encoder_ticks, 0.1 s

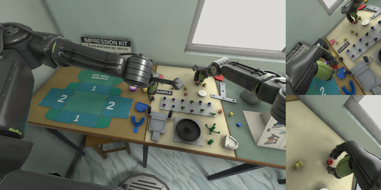R joints 82 25 -106 47 81 -36 27, 702 -221 19, -1 0 -100, 99 10 -1, 29, tips 15 25 124, 23 69 126, 6 69 125, -10 40 66, -21 39 60. L joints 100 29 -100 123 57 -79 90, 436 37 164, 0 1 -100, -99 16 0, 10, tips 14 -34 124, 23 -58 126, 6 -60 125, -10 -43 56, -22 -42 51. Torso joints 448. Base. Camera 100 13 562, 63 11 -77, 17 -98 0
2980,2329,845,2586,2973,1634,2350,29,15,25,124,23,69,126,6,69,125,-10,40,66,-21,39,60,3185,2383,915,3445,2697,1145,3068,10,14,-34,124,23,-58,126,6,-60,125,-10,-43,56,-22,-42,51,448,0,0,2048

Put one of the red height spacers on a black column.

2973,2324,847,2576,2973,1639,2346,29,15,25,124,23,69,126,7,69,125,-10,40,66,-21,39,59,3185,2383,915,3445,2697,1145,3068,0,16,-46,120,22,-51,123,6,-55,123,-10,-43,55,-22,-42,51,448,0,0,2048
